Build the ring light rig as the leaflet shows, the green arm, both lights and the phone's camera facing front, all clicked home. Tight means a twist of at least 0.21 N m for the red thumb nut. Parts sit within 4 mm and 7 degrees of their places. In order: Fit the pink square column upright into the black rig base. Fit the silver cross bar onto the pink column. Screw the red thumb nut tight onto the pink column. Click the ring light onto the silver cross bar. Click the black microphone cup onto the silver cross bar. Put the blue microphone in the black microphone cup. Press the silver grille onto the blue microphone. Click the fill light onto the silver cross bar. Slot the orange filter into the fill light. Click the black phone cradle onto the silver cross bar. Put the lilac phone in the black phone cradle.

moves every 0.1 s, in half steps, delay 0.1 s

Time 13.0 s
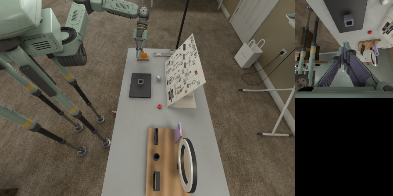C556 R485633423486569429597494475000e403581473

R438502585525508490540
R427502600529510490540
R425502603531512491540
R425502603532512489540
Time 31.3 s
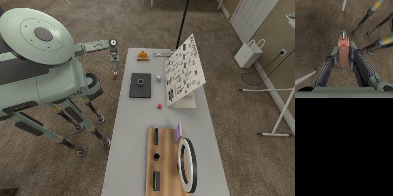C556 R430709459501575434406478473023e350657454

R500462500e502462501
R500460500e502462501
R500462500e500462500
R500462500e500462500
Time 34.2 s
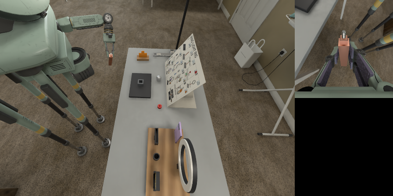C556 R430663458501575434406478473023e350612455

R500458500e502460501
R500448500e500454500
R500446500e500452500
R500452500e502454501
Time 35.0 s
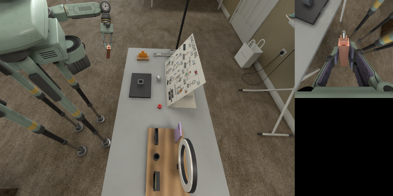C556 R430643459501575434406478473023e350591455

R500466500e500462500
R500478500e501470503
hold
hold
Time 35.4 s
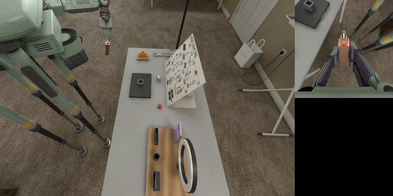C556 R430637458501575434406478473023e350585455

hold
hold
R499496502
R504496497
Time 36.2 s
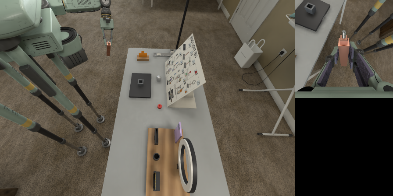C556 R435637454501573432405479476023e354588458

R586496420486510488500e551518536
R591496415486510488500e558526540
R591494413484512488500e571526541
R591494413484512488500e583526541
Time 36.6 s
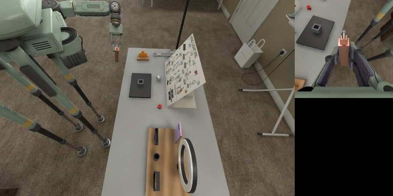C556 R451636439501567426402484485023e363591464

R591494415484512488500e584530537
R592494416485510486500e593532532
R593496414486510487500
R590498417486510488500
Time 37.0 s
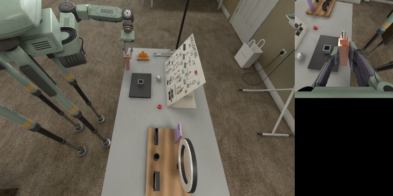C556 R474635418498557418400493497023e388599474

R574506431487508489500
R557516448490506493500e571532506
R531526473494502495500e537520502
R511528492e510516498
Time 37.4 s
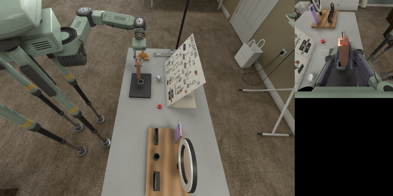C556 R489637404496550414400499505023e403605476

R502516501
hold
hold
R499506502
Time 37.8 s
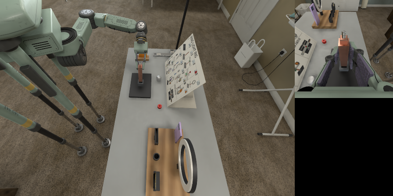C556 R490640404497550413400500504023e403607476

R499512502
R499516502
R500518500
R500516500
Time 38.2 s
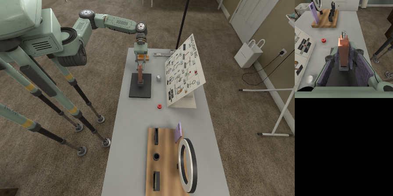C556 R489643404497550413400500504023e403609476

R500514500
hold
R500502500
hold
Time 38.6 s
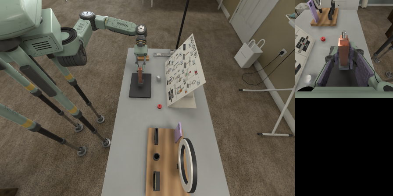C556 R489646404497550413400500504023e403610476

hold
R500510500
R500520500
R500524500
R500522500
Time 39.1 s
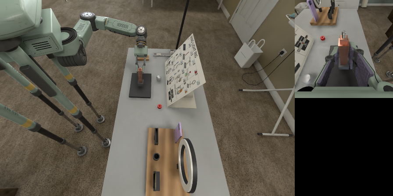C556 R489648404497550413400500504023e403611476

R500514500
hold
hold
R498512499502502501500
R498520499
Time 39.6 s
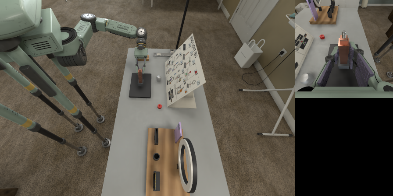C556 R489651404497549413400500504023e403613476

R498526499
R499530497
hold
hold
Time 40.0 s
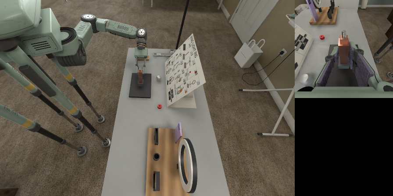C556 R489651404496547412400500504024e404615476

R498518499
R498508499
R498500499e499482502
R498494499e504476502
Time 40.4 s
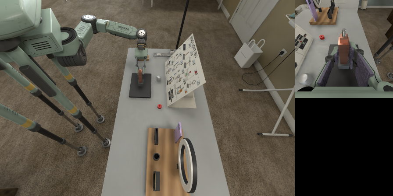C556 R489652404496548412400500504023e403614476

R498492499
hold
hold
R498494499500500500516
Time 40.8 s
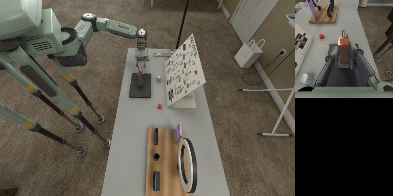C556 R489652404496550413400500505023e404612476

hold
hold
hold
hold
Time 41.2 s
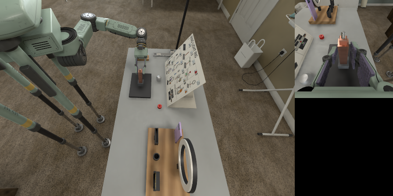C556 R489651404496550413400500505037e404612476

hold
R501494507
R502486519
R501476530
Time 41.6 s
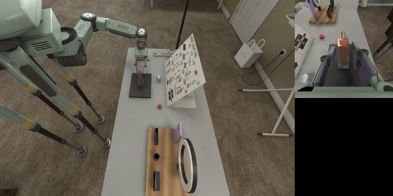C556 R489650404496550413400500505039e404612476

R501466543
R510470556505494503500
R522482564512484508500
R540502578518470513518
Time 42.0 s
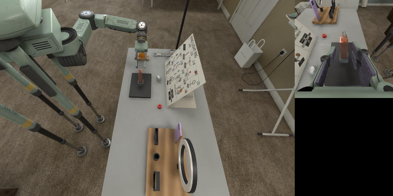C556 R491644415498552415400498501039e402606476

R556522590528456520500e504436497
R567532600534446526500e513428495
R569536601534444526500e524428492
R568538602534444526500
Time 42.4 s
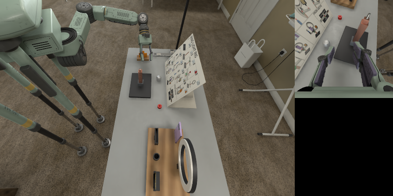C556 R501647433513567427405487471052e404596476

R568536602537444525500
R568534602537444525500
R567536604537444525500
R566536601537444525500
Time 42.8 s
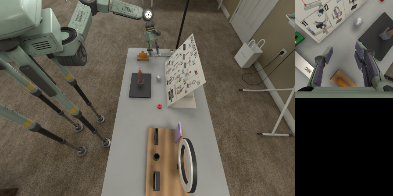C556 R518656459523588459434483427057e419580471

R569536605539442526500e599482471
R575530592535442528500e619504462
R583524567529444532500
R580522537522452528500
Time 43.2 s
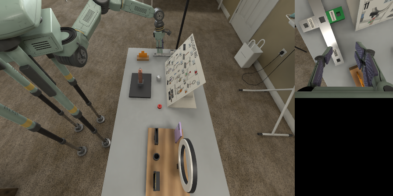C556 R533663480513599490473494404057e445580463

R563530513514464522500
R538538501507480512500
R517540497
R504532497502498501500
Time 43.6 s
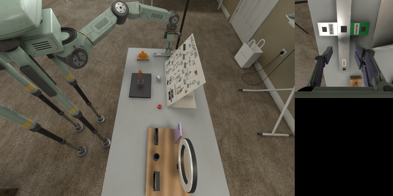C556 R544668483500600499495499400057e461588455

hold
hold
R500500500
hold
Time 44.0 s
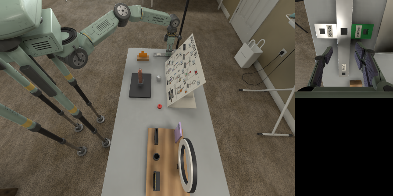C556 R545672483500600500496500400057e462590455

R500508500
R500520500
R500528500500502500500
R500532500
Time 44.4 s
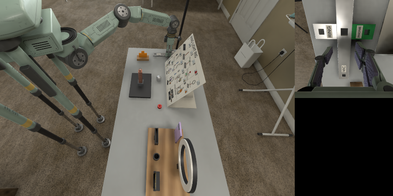C556 R545676483499600500496500400057e462592455

R500524500
R500510500501500498500
hold
R500498500
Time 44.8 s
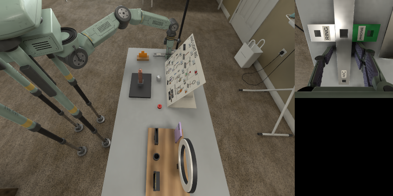C556 R545679483500600500496500400057e462594455

R500500500500500500460
R500500500500500500460
R500500500500500500460
R500500500500500500460
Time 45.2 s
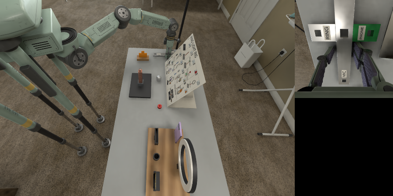C556 R545679483500600500496500400046e462594455

R500500500500500500460
R500500500500500500464
hold
hold
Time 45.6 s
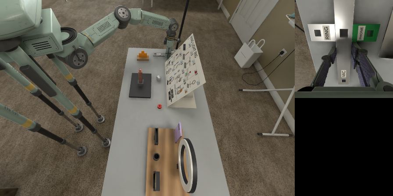C556 R545679483500600500496500400036e462594455

hold
hold
hold
hold
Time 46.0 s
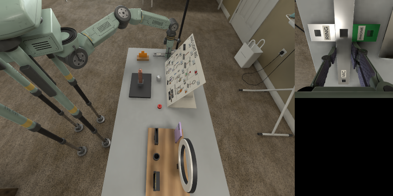C556 R545679483500600500496500400035e462594455

R500484500
R499464502
R488440514500508500500
R473422532498516499500
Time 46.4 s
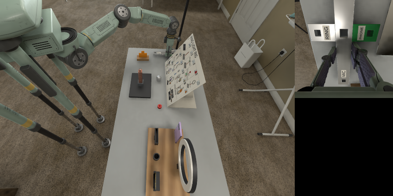C556 R544672484500600500493500400035e461590456

R455414551498522499500
R444410564501528498500
R440410568501532498500
R438412568500532500500
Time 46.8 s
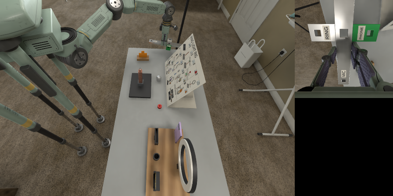C556 R532653497500600500472500404035e450581460

R437412565500532500500
R440418553500532500500
R445428531500532500500
R448440506500532500500e450472516
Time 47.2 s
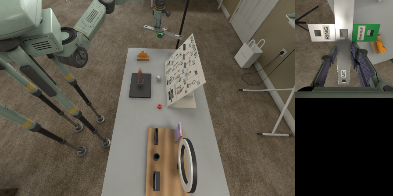C556 R519636508500600500449500414035e440573463

R453450477499534502500e437478516
R458462453498532499500e433482518
R465476422498532499500e425496521
R467486399498532499500e428516525
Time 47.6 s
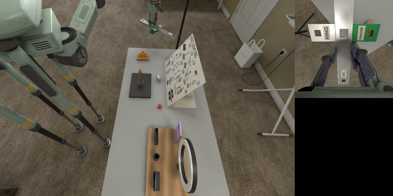C556 R511627501500600500431500427035e429570465

R469492382499534502500e438520521
R472494379497532501500e456522516
R472496375497532501500e465518512
R471498372496532500500
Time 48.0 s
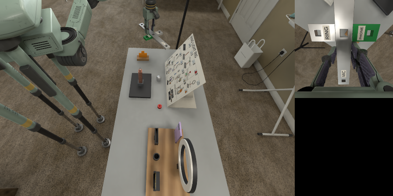C556 R504626475500600501415501447035e415572470

R470498374497532501500
R472498371497534501500
R472498371497534501500
R473498373496532500500
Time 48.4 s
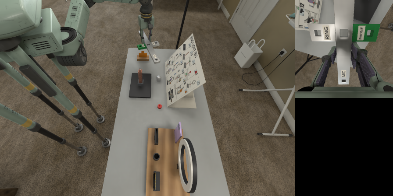C556 R497625444500600502403501474035e411571470

R472498371496532500500e530524506
R473500373497532501500e545526504
R477508388496528503500
R480516410496522503500
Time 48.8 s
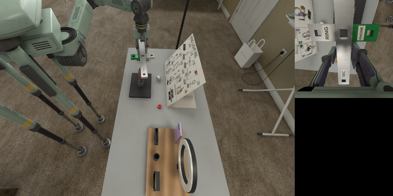C556 R491626418500600501400500498035e418574470

R487524445497514501500
R497528479
R501520494496500500500
hold
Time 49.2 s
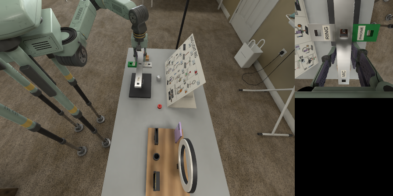C556 R490631410500600500400500504035e422575470

hold
R500498500
R500500500
R500508500
R500514500
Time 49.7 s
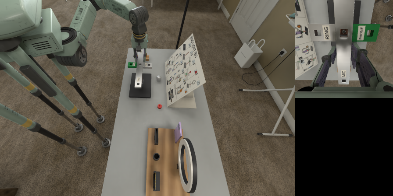C556 R490632410500600500400500504035e422576470

R500518500
R500520500
R500520500
R500518500
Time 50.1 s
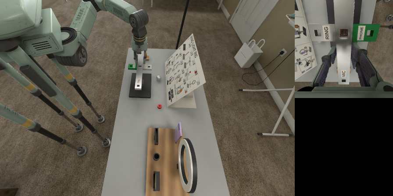C556 R490636410500600500400500504035e422578470

R500518500
R500514500
R500508500
hold
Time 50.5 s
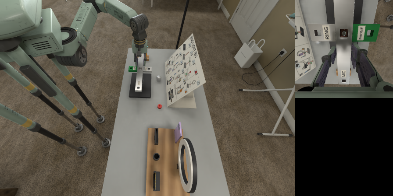C556 R490640411500600500400500504035e422579471

hold
hold
R500502500
R500508500
hold
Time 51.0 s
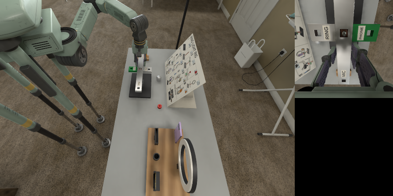C556 R490641411500600500400500504035e422580471

hold
R500502500500500500516
hold
hold
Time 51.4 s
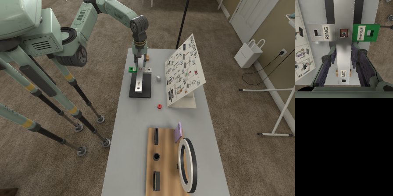C556 R490641411500600500400500504036e422580471

hold
hold
hold
R500498500
R500484500
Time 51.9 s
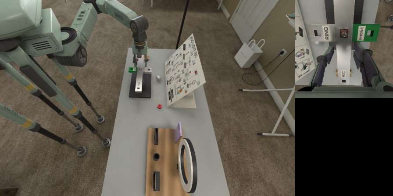C556 R490642411500600500400500504051e422580471

R503464499
R513442497500492500500
R528424498500482500496
R547410494500470500500e537458474
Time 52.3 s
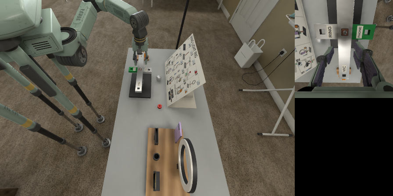C556 R491634410500600500400500501051e423577470

R562412488500460500500e558472473
R564432478500454500500e563472466
R556462467500452500500e562482468
R546496451500452500500e565500472
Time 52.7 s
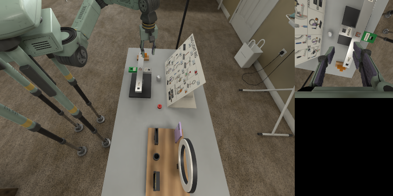C556 R504615407500600500405500469047e437568462

R538528441500454500500e564510474
R532558426500454500500e570530476
R523580416501452498500e571534473
R521592412501454498500e566522465
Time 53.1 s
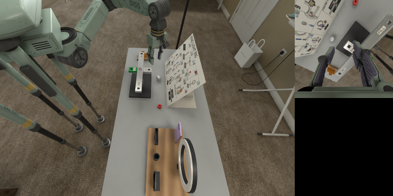C556 R512623392499600500422499438047e452573456

R519592411499454497500
R518596409498454499500
R520594410498454499500
R520592414498454499500
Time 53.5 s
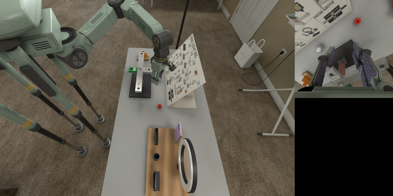C556 R516642375499600500445500417047e464576448

R516592417499456497500
R514586435499466497500
R509580453498476499500
R504562478498488499500
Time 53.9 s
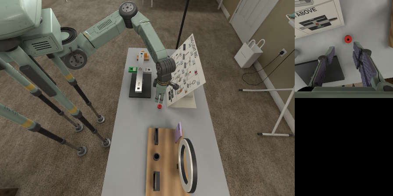C556 R521664357500600500476500403047e479584433

R502546492
R500522500
hold
hold
